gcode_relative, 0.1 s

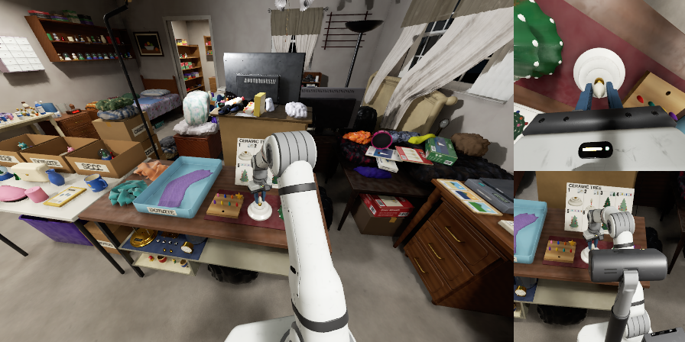R 641 32 92, -2 0 -100, -28 96 0, 26. Camera 11 137 715, 81 -12 -57, -14 -99 0

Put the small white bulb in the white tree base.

G91 G1 X0.0 Y0.0 Z0.0 A0.0 B0.0 C0.0 S36.3
